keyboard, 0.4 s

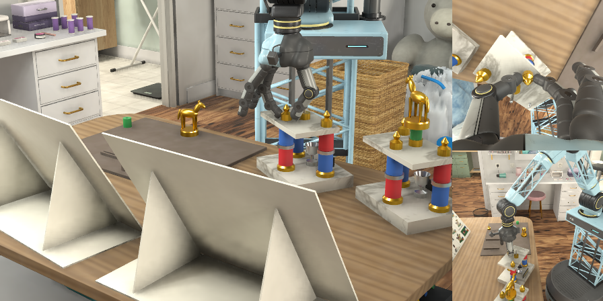R 128 488 1625, 0 100 0, -89 1 45, 19, tips 0 -22 175, 30 94 176, 0 21 178, -30 99 175. Camera 659, -1 34 94, 100 2 0

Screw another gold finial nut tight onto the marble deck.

> e41 x15 thumb 0 -2 1 middle 0 3 1
